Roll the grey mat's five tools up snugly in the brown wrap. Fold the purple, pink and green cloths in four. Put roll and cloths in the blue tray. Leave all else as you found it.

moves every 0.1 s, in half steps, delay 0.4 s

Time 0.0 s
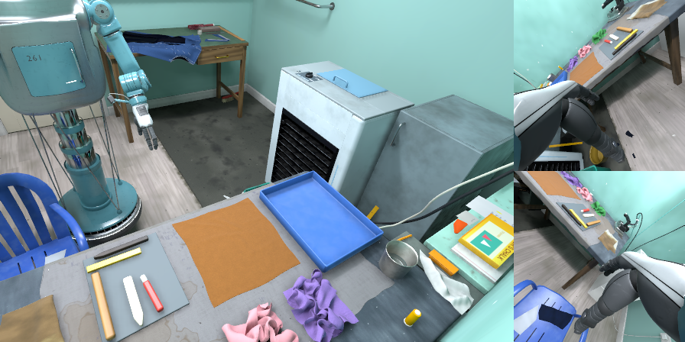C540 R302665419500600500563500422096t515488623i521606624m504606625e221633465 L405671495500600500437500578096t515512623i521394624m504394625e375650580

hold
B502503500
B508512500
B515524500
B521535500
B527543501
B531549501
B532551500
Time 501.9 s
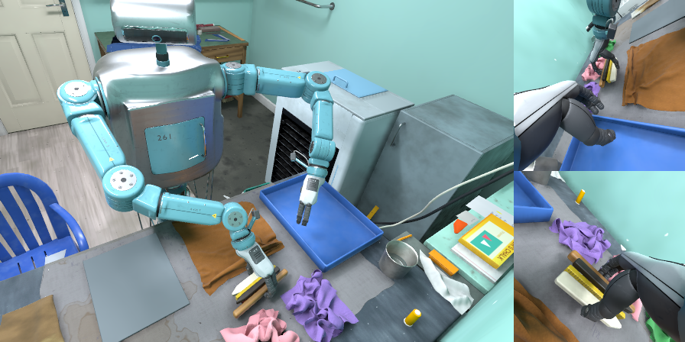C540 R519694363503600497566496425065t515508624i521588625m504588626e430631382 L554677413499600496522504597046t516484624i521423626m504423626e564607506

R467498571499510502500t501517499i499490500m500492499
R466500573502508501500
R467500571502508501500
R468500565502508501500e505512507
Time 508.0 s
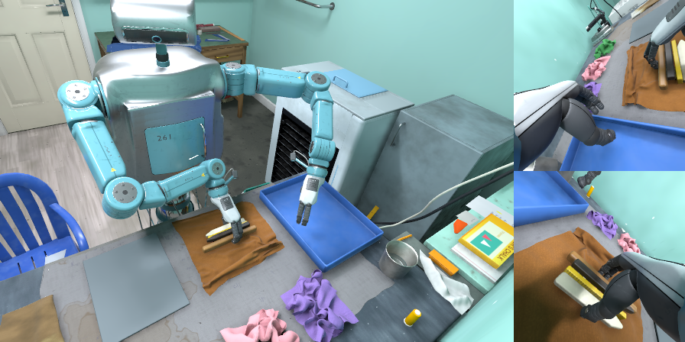C540 R496699410503600497553496415068t515506624i521589625m504589625e425644387 L554677413499600496522504597046t516484624i521423626m504423626e564608506

R500498500
Rt500499500i500502500m500502500
Rt500498500i500503500m500503500
Rt500498500
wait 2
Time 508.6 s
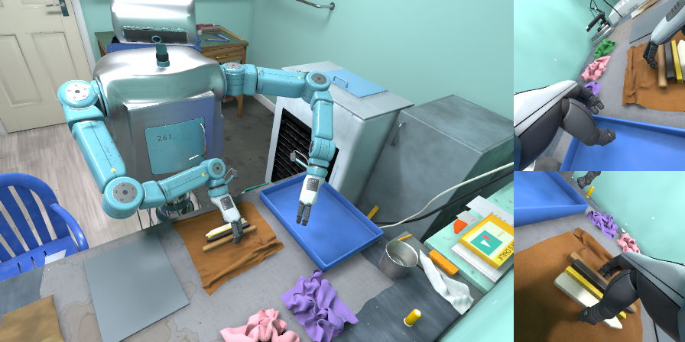C540 R496699410503600497553496415076t515501625i521592626m504592625e425643387 L554677413499600496522504597046t516484624i521423626m504423626e564608506

R500490500t500499500i500501500m500501500
R500482500
R500478500t500499500
R498476499e506484494
R494468499502498501500
R486462497503496504500
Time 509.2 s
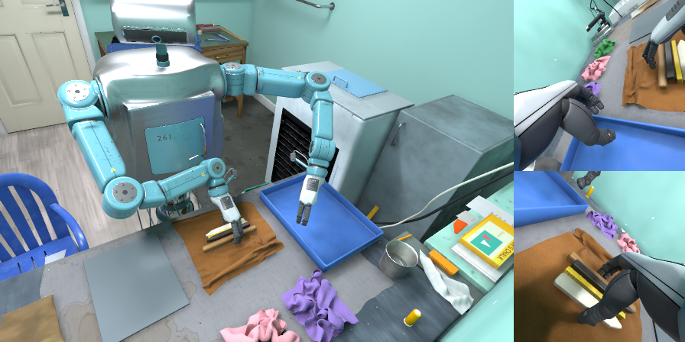C540 R496698410503600497553496415082t515498624i521595626m504595625e425643386 L554677413499600496522504597046t516484624i521423626m504423626e564608506

R477462496504494505500
R475468495505492503500
R483480497503494502500
hold
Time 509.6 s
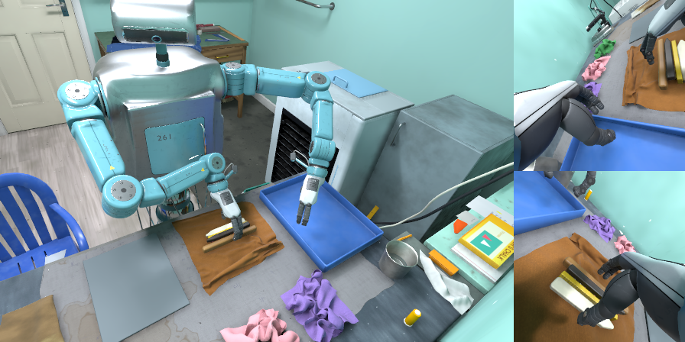C540 R496693410502600497554496416083t515497624i521596626m504596625e426640385 L554677413499600496522504597046t516484624i521423626m504423626e564607506

R500500500
hold
R498500499t500503500i500498500m500497500 L497500501500502500500t500501500i500499500m500499500
R493498496500492500500t500508500i500492500m500492500 L490500506500506500500
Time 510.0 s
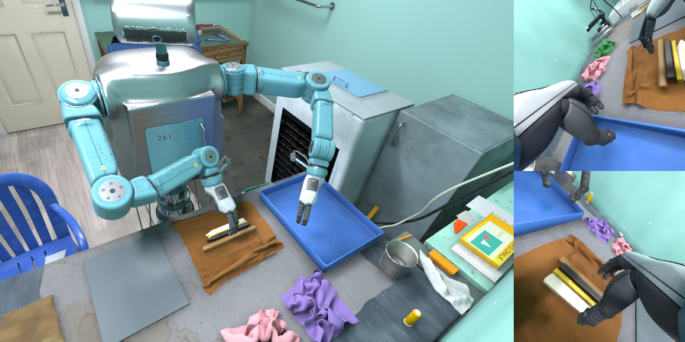C540 R491686410501600500557500418083t515497624i521596626m504596625e422638381 L553677413499600496522504597046t516484624i521423626m504423626e564607506

R486498492500484500500t500512500i500489500m500488500 L481502513500510500500
R476498489500476500500t500511500i500489500m500488500 L471504518502514501500
R472496489500470500500t500511500i500490500m500494500 L463506521503518499500
R469496490500466500500t500503500i500498500m500499500e451476465 L457508524501520498500e501496507
R468498491500466500500t500499500i500499500m500498500e447474468 L454508525500520500500
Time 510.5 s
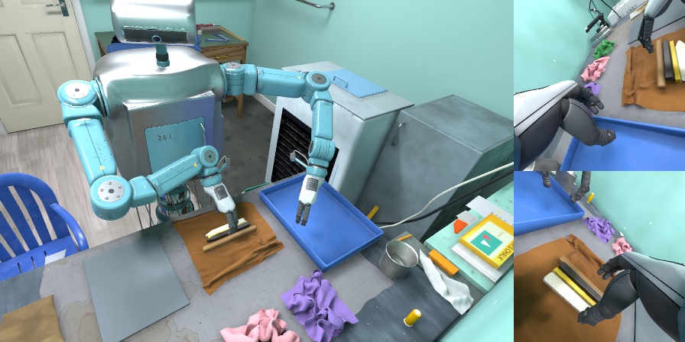C540 R491686409500600500558500419080t515499625i521595626m504594625e421637380 L553677413499600496523504597046t516484624i521422626m504423626e564608506

R467498493500466500500t500502500i500498500m500496500e447476472 L456508526502520501500
R468500496502464501500t500505500i500495500m500498500 L456510526502522501500
R470500497502464501500t500501500i500498500m500498500 L454512525502522501500
R470500499500464500500t500502500i500498500m500498500 L454510525500520500500
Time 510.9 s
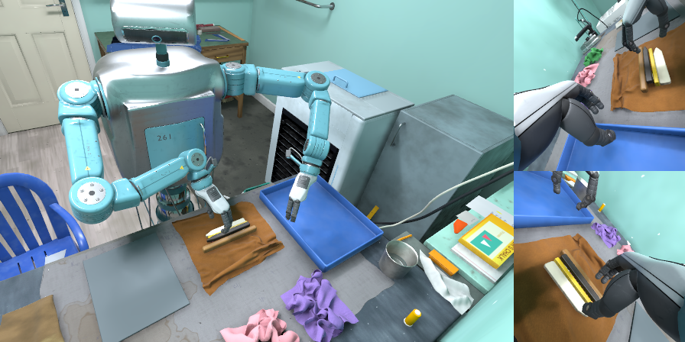C540 R485685407500600500575500433053t515513625i521581626m504582625e412634374 L545678418499600497536503593047t515484624i521422626m504422626e564608508

R472500500500466500500t500501500i500500499m500499500 L454512525500520500500
R474500501500466500500t500501500 L452512524500520500500
R472502505500464500500i500501500 L452514524500520500500
R473504508500464500500 L452514524500520500500
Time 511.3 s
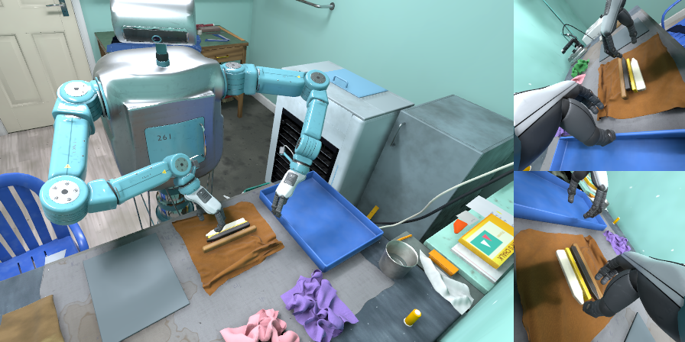C540 R478685406500600500589500455049t515515625i521578626m504579626e401629369 L536680423499600498550502587047t515484624i521422626m504422626e563608510

R471506511500466500500e468476491 L452516524502520501500
R470510513502466501500 L452516524502520501500
R471514516501464498500 L453518522500520500500
R470516520501464498500 L452520524500520500500
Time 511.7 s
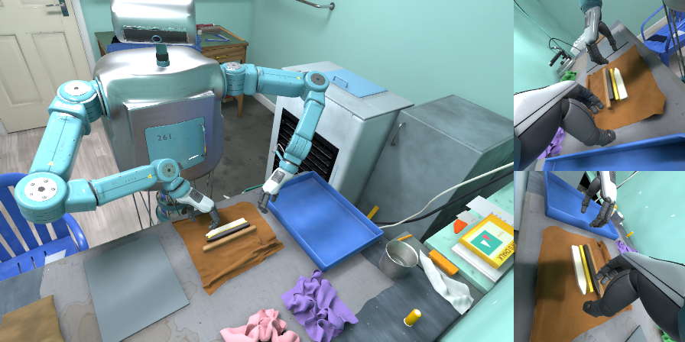C540 R472685407500600500598500479048t515515625i521578625m504578626e391626366 L526683429499600498562502579047t515484624i521422626m504422626e563609511

R468516524500466500500 L452520524500520500500
R469518526500466500500 L451522523500518500500e500508479
R469520526500466500500 L453522522500518500500e500504475
R472518525501468498500 L457520519500516500500e498512478
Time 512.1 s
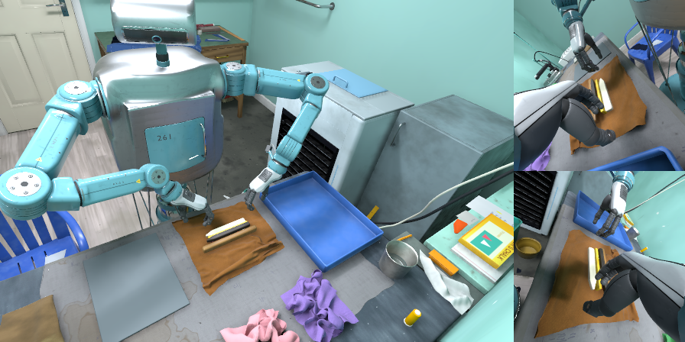C540 R466687409501600500600499505048t515515625i521579625m504578626e385622365 L516686434499600499573502569047t515484624i521422626m504422626e563611509

R479516520502474501500 L463516516500514500500e500512484
R484512516502482501500 L473512512500510500500
R492506509500490500500 L487508507
hold
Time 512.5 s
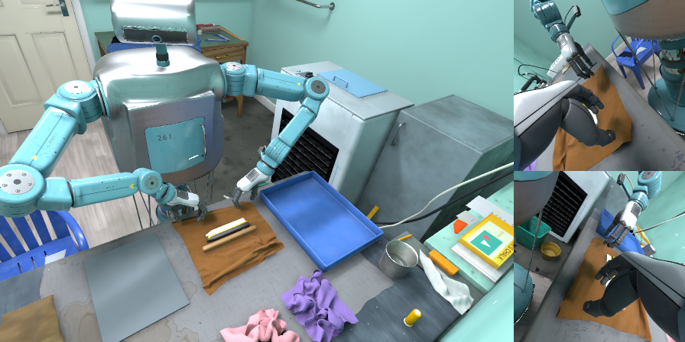C540 R460691415502600500595499530048t515515625i521579625m504578626e382620365 L506691439499600499581502558047t515484624i521422626m504422626e563613505

hold
hold
R499510502501500498500 L500508500499502502500
R498518503 L498518499
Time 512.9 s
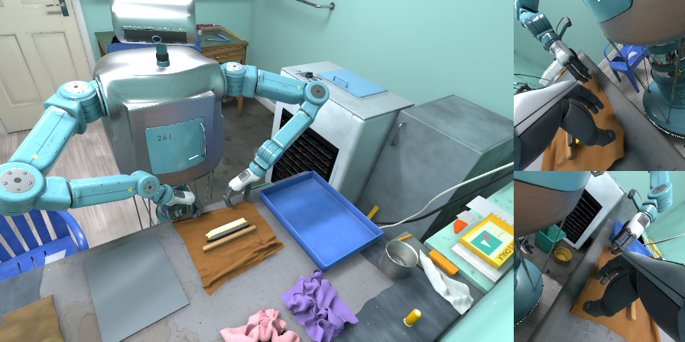C540 R456693418502600501590498544048t515515625i521579625m504578626e382618364 L500693441499600499586502552047t515484624i521422626m504422626e563615502

R499522502500500496500 L498522499
R499520502 L498520499
R500518500 L500516500
R500514500 L502514501
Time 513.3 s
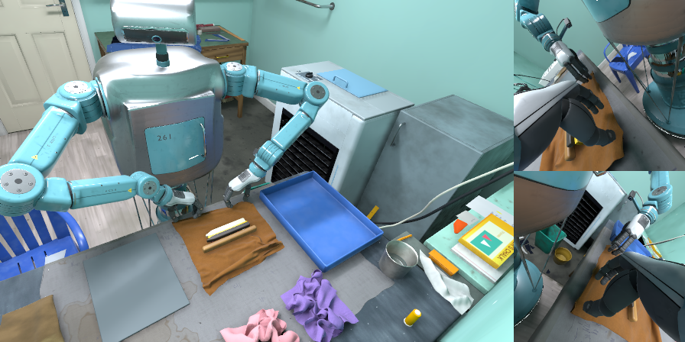C540 R456695419502600501590497544048t515515625i521579625m504578626e382619364 L500695441498600499586502551047t515484624i521422626m504422626e563615502

R500512500 L500512500
R499510502 L500510500
L500506500
R500506500
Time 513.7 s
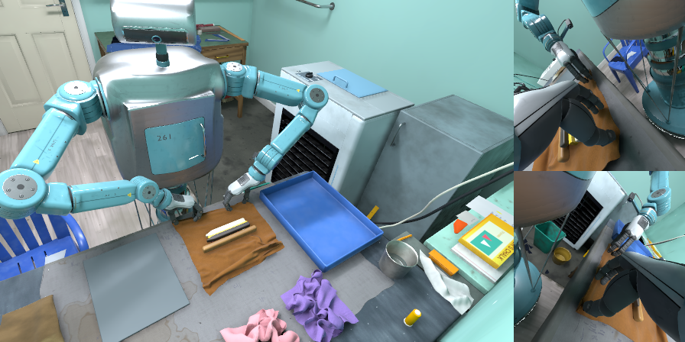C540 R456699419504600501590496544048t515515625i521579625m504578626e381623365 L500699441498600499586502551047t515484624i521422626m504422626e563617501

hold
Lt499500500
Rt501503500i500497500m500497500 Lt499497500i500503500m500503500
R501506498t501507499i500496499m500497499 L498504499t500491499i500507499m500503499
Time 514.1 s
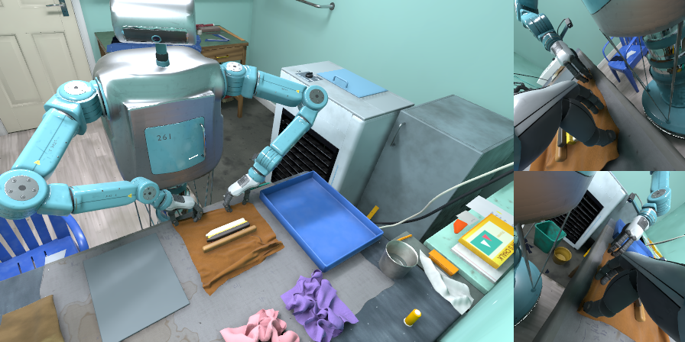C540 R456700419504600501590496544048t514515624i521579625m504578626e381624366 L500700441498600498586502551047t515485624i521422626m504422626e563618500

R503506499t502520496i499488498m500493498 L498504499497500501500t501481497i499513498m500507499
R503506502t503532492i499482496m500490497 L497504498t502470492i499519495m500510497
R505506503t503531491i499482496m500490498 L497504498t503470491i499519495m500512497
Rt502521493i500486496m500490498 L497500498t502479493i500514496m500510498
R503500499i500490498m500491499 L497500498t501490497i500509498m500508499
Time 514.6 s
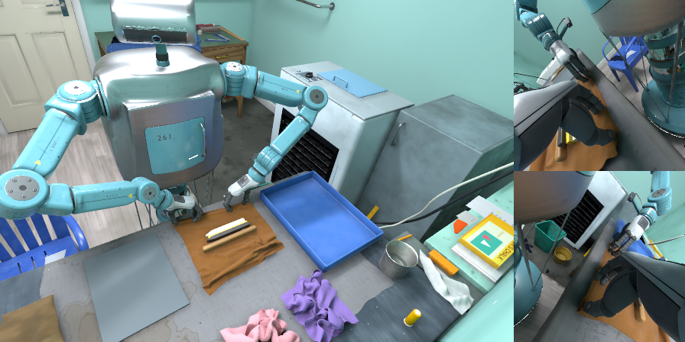C540 R456700419504600501590496544046t515515624i521576625m504576625e381624366 L500700441499600499586502551043t515483624i521425626m504424625e563618500

R503498502t500506499i500492498m500493499 L497500498t500493498
Rt500507499i500491498m500495500 L497500498t500494499i500509498m500504500
R503500502i500491497m500496500 L497500498t500495499
Rt501509497i499489497m501496500 Lt500493498i500510497m500504500
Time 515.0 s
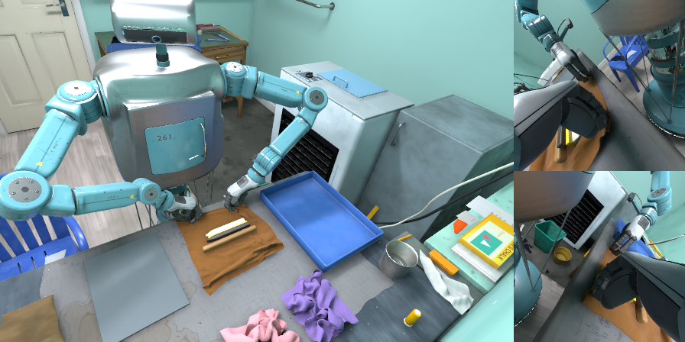C540 R457701419504600501590496544000t517548617i520557621m504563622e382625366 L499700440498600498586503551000t517455618i521442622m504438622e562619500

R503500502t501508497m501496500 L498502499t501490496i499511496m500505499
R503500502t501510496i499487496m500496500 L497502498t501487495i499513495m501505499
R503500502t502513494i500485494m500495499 Lt502483492i499515494m501506498
R504502500t502515493i500484493m500495498 L497502498t502482491i499516493
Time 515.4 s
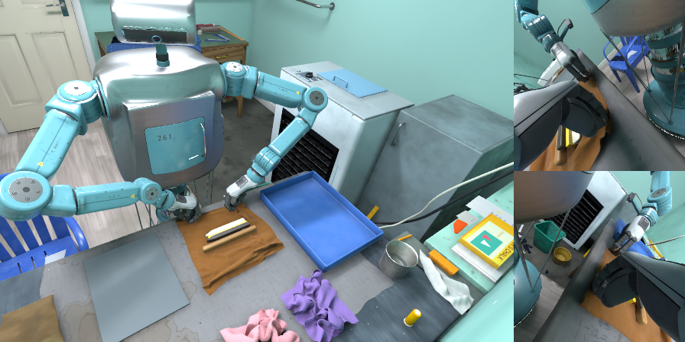C540 R458700420504600501590496544000t517549618i521557623m504556622e382625366 L498700440498600498586503551000t517455620i521443623m504442623e562619499

R503502502t502516492i499483492m500495498 L497502498t502481491i499517493m500506498
R503502502i498483493 L497502498m500506498
Lm500506498
Rt503516492m500496499 L499502497t503485493m500507498
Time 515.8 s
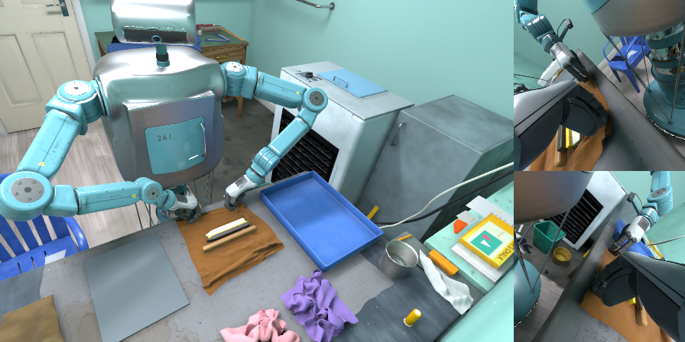C540 R458700420504600501590496544000t516549619i522556624m504552622e383625366 L498700440498600498586503551000t517454620i521445624m505445623e562619499

Rt499488506i497503502m500504504 Li495510495
Rt500491506i497500502m500500503 Lt503485492m500507497
Rt500493505i497499502m500498502 Lt504484491i495511495m501508496
Rt501499502i499496500m500495500 Li497513494
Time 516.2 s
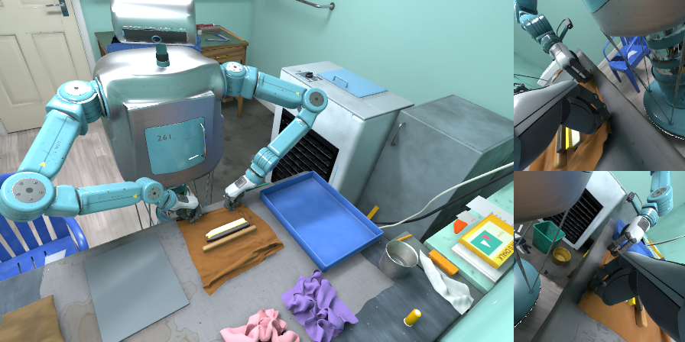C540 R459700420504600501590496544000t516551619i524553624m504551622e384626366 L497700440498600498586503551000t515449619i525452622m504447623e562620498

Rt501503501i500495499m500495500 Lt505485492m501508497
Rt501504500 Li501513494
Rt502512495i499489496m501495497 Lt508484492
R499506497t503526489i497480491m501489495 Lt507483491
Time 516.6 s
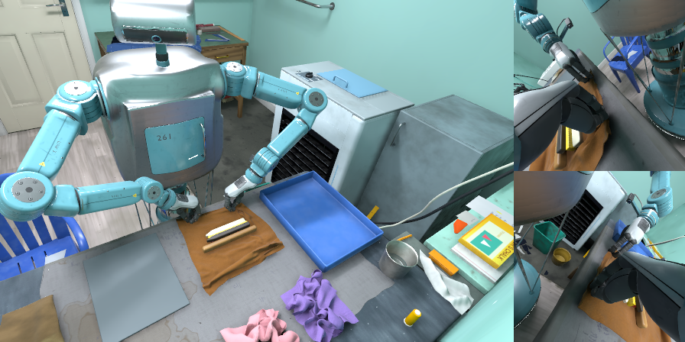C540 R459700421504600501590495544000t514543624i521552626m504551626e384625366 L497700439498600498586503551000t511448619i519451622m504448623e562620498

Rt505534483i496475488m501487493 Li499513493m501508496
Lm501509496
hold
Li498512494
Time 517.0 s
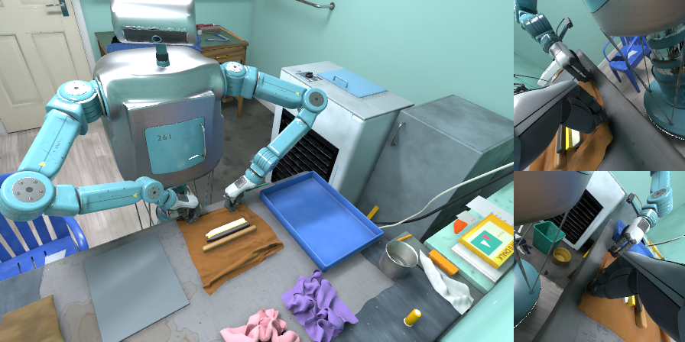C540 R459700421504600501590496544000t514545625i522550626m504548625e384625366 L497700439498600498586503551000t512449619i520453622m504447624e562620498

hold
R499500502t505527487i497480490m500491495 L500500500
R497496501t503511494i499495497m499499497 L500496500t506482491i498513493
R500490500t502492499i499507500m499509499 L501492498
R500486500t501485501i500510500m500512500 L501490498
R500484500500502500500t501491502i499502500m500505501 L501488498
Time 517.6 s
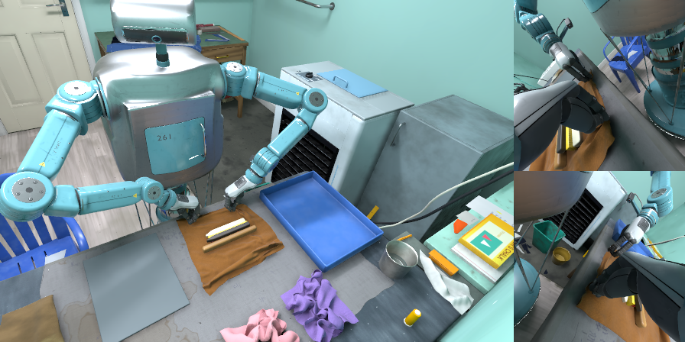C540 R459700420504600501590496544000t514548624i522548625m505547625e384625366 L497700439498600498586503551000t513449619i521453623m504448624e562620498

R498486499500508500500t501490502i500505500m500506501 L501486498t505482490
R497488498500516500500t500490500i500509500m500509500 L502486497
R496492495502524501500t500485500i500515500m500514500e481516505 L502488497
R494494494502530501500t500487500m500512500 L501490498
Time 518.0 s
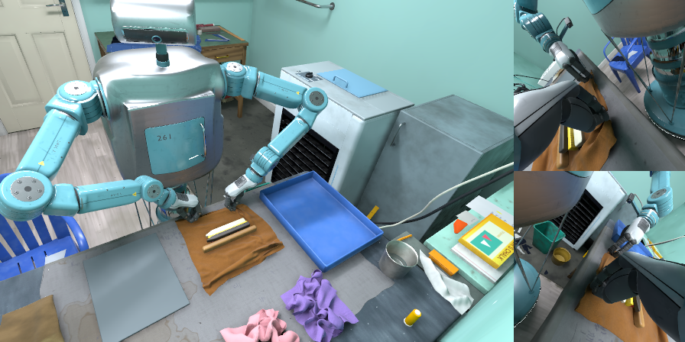C540 R459698420504600501590496544000t514543623i522555625m504555624e384624365 L497699439498600498586503551000t513448620i522454623m504448624e562619498

R495496493500534500500 L501494498
R495498493500536500500 L501496498t505485492i498511495
R495498493500536500500i500501500 Lt503492496i499506498m500506498
R495498493500532500500 Lt502500499i501502500m500503499
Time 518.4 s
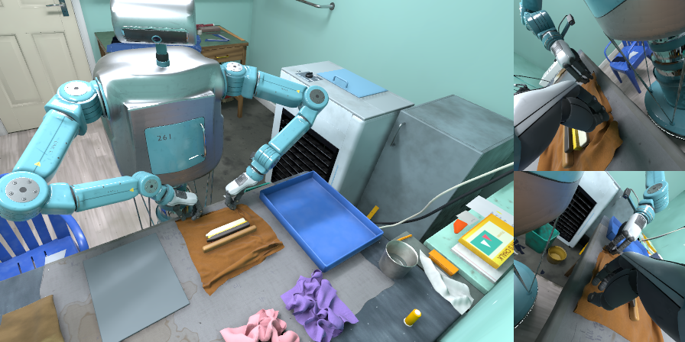C540 R458696420504600501594496534021t515529624i522565626m504566625e381626366 L498696439498600497586503551000t513448620i522454623m504447624e563618499

R496500495500524500500 Lt502506501i503497502m500501500
R497502496500516500500 Lt501508502i501495503m500499501
Lt500508502
hold
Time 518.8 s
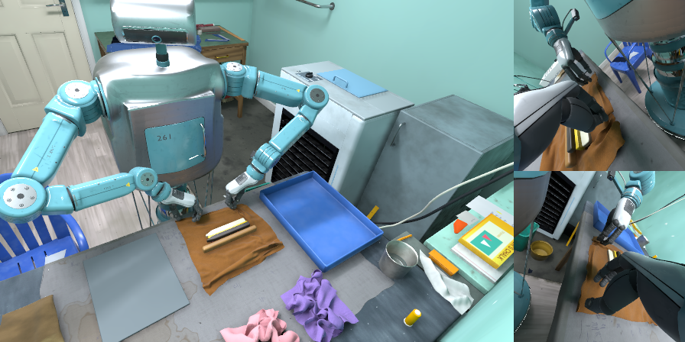C540 R457695418504600500600496509036t515521625i521572626m504572625e376633369 L498695438498600498586503551000t512449620i520453623m503447625e563617499

Li501497501
R500502500500500500500
Re498496503 L500502500t502493497i499506497m501503498e498498499
Re497490505 Lt503481492i498513493m501507496e497492496
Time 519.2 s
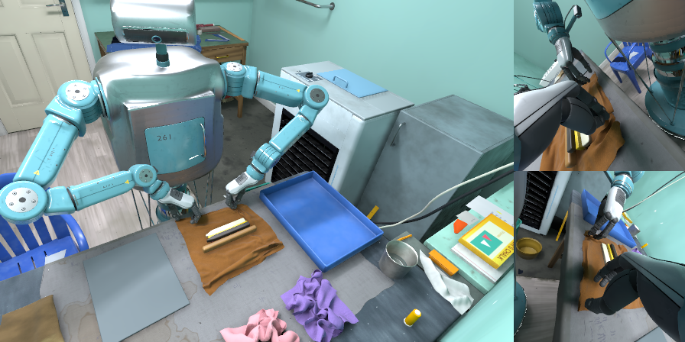C540 R457695417504600500600496496036t515521625i521572626m504572625e375636371 L498695438498600498586503551000t513452620i523451625m503448625e563617499

Re497484510 Lt504474487i498517491m501510495e494486494
Re496482511 Lt503482492i497510495m501507497e492484493
Re494478515 Lt502493497i500503499m501505498e491480492
Re496474516 Lt502500499i503498501m501502499e489478491
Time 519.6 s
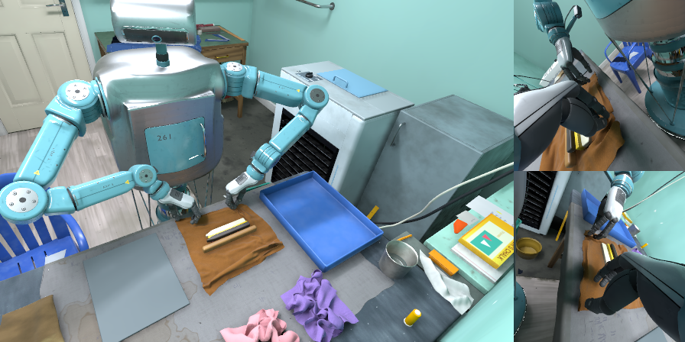C540 R457695417504600500600496496036t515521625i521572626m504572625e375636371 L498695438498600498586503551000t513457621i523450626m503447625e563617499

Re497472517 Lt500508502i500493503m501500500e489476491
Re497474517 Li500494503e489478491
Re498476515 Lt500506502e489480491
Re499478513 Le491480492
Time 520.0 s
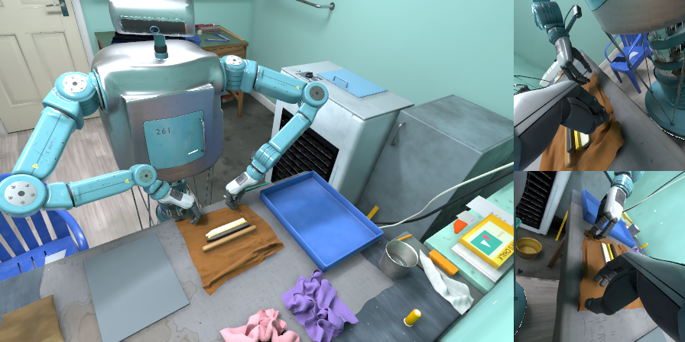C540 R457695417504600500600496496036t515521625i521572626m504573625e374632373 L498695438498600498586503551000t513450619i523455623m503447625e561614498

Re499480511 Lt499500500i499502499m500501500e492484493
R500498500e500484509 L500498500t501487494i498510495m500505497e493488496
Re499490506 Lt502476488i498517491m500509495e497492498
Lt502480491i498512494m501508496
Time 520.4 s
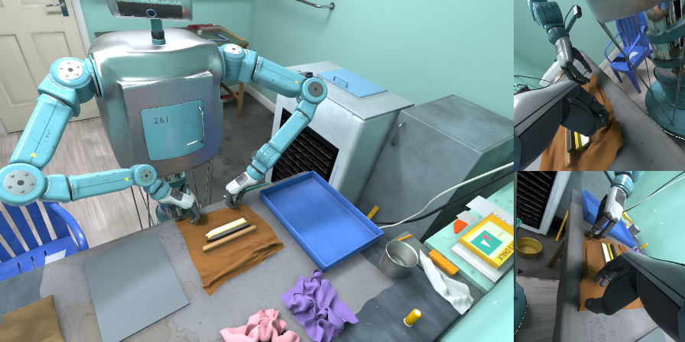C540 R457695417504600500600496496036t515521625i521572626m504573625e374627377 L498695438498600498586503551000t513456621i524448626m504447625e559609496

Lt502490496i502506497m501504498
Lt503498499i504501500m501502499
Lt500507501i500492503m500501500
Lm500501500
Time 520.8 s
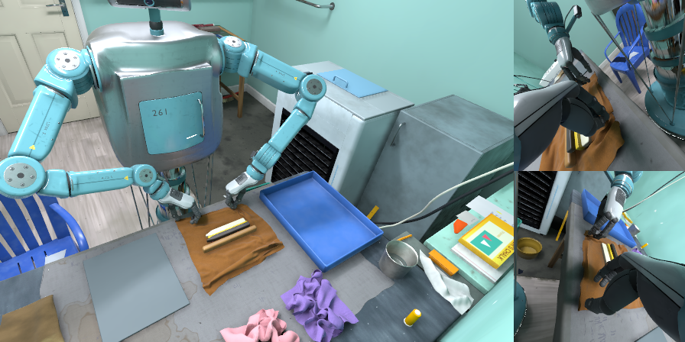C540 R456695417504600500600496496036t515521625i521572626m504573625e374623378 L498695438498600498586503551000t511453620i520452624m503448625e557606495

Li501495502
R500500500500506500500 L503498499500494500500t500508502i500494502m500496501
R501500503500514500500 L504496500500488500500t500515503i500487502m500487501
R502500505500524500500 L506496501500482500500t501520503i500481501m500484500
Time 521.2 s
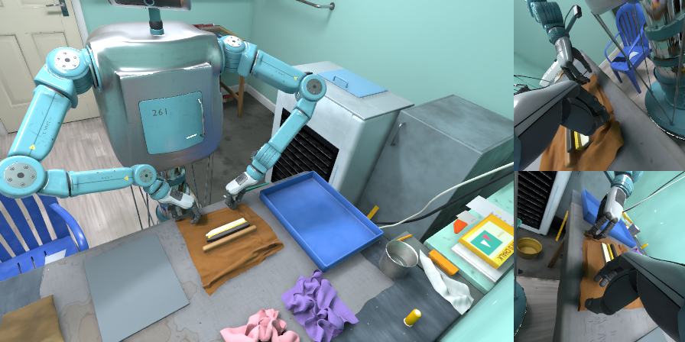C540 R457695417504600500600496496036t515521625i521572626m504573625e374623378 L498695438498600498586503551000t512453620i523453624m503447625e557606495

R501498507501530498500 L508496502501476498500t501516502i500483500m501485500
R499500506499532497500 L508494502503474499500i498491499
R499500506498534499500 L510492503503472499500t501504500m500496500
R501500507498534499500 L510494503501472498500m500499499
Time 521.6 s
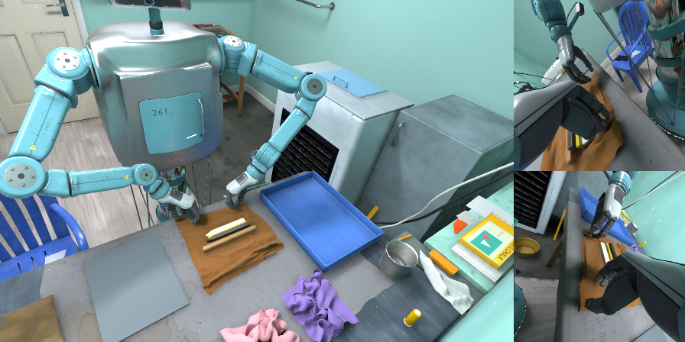C540 R457695418504600500600496492036t515521625i521572626m504573625e373625379 L498695438498600498584503555006t512463622i524443627m503442626e557606496

R502500508498534499500e513530526 L511494501501470498500t501500500
R501502507498534499500 L511494501500470500500i500500499
R501502507498534499500 L511494501502472501500
R502502505500530500500 L508496502502476501500t501500501
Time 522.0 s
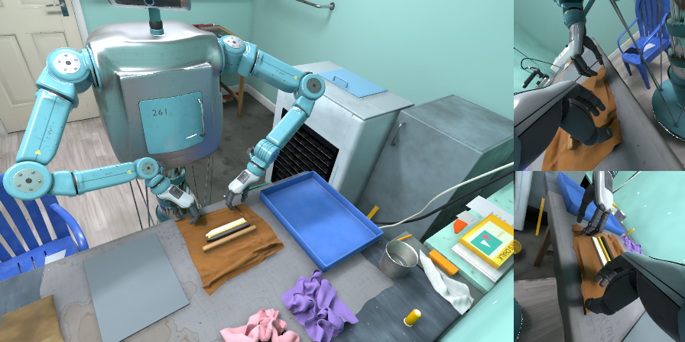C540 R457695419505600499595495469036t515521625i521572626m504573625e373632385 L500694439499600499572501569036t513479624i522428626m504428626e557608502

R503502504500524500500 L506494501500480500500
R501506503498514499500 L504496500500486500500
R499510502498508499500
R499512502 L500500500500498500500
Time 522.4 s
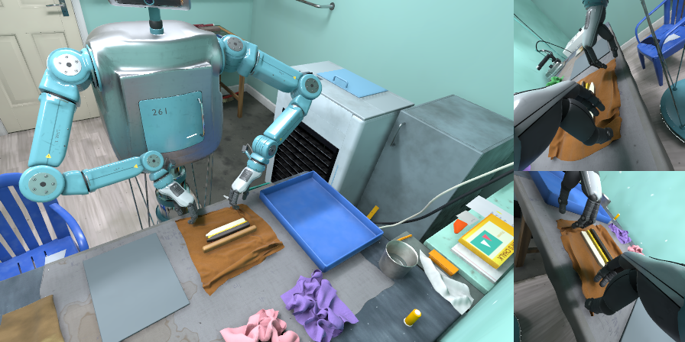C540 R457695420505600497586494449036t515521625i521572626m504573625e375639391 L502693439500600499558501581036t514479624i522428626m504428625e556612510

R500514500
R500510500
hold
hold
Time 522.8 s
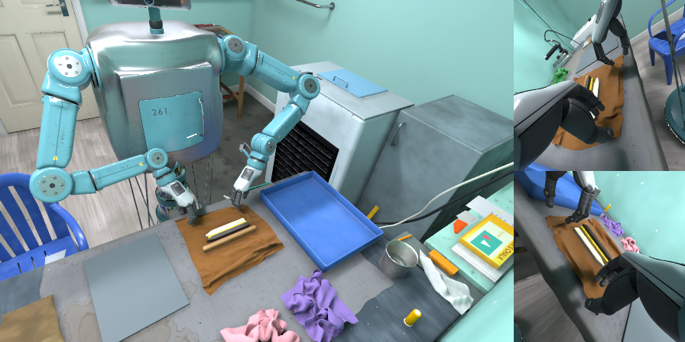C540 R457696421505600496577494436036t515521625i521572626m504573625e377642395 L503692439500600500547500588036t515479625i522428625m504428625e555613512

R500504500502500501500
R500506500
R500508500502500501500
R500506500
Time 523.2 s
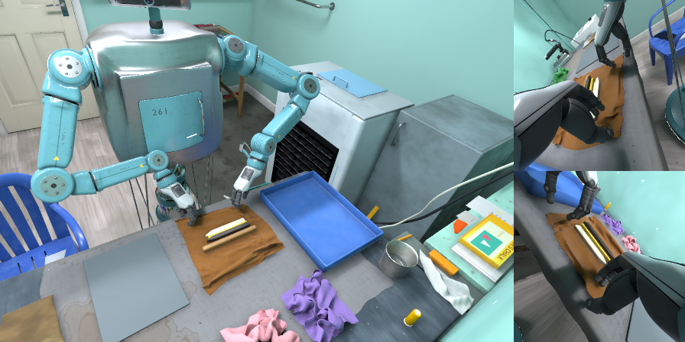C540 R457698421505600496577494436036t515521625i521572626m504573625e377643395 L503692439500600500547500588036t515479625i522428625m504428625e555613513

R500504500
hold
R500504500499500502500
hold
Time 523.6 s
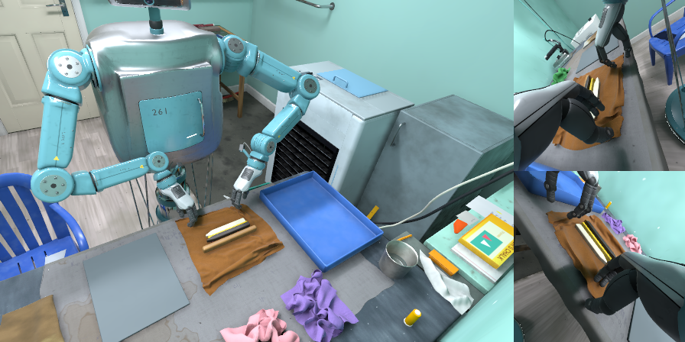C540 R457700421504600497577495436036t515521625i521572626m504573625e377643395 L503692439500600500547500588036t515479625i522428625m504428625e555613513

Rt501501500
Rt501503500i500497500m500497500
R501502498t501504499i500497499m500499499
R504502497t501509498i499494498m500497499
R506502494t501515497i499491498m500496499
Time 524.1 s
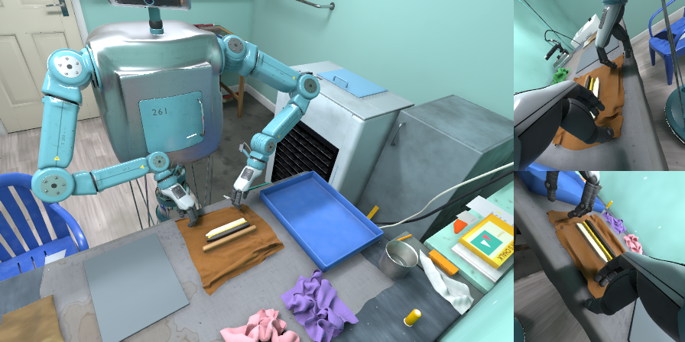C540 R457700421504600497577495436036t514521625i521572626m504573625e377643395 L503692439500600500547500588036t515479625i522428625m504428625e555613513

R505502496e507496492
R505500496t501512497i500493498m500496499
R505500496t501509497i500494498m500495499
R505500496t501507498i500494499
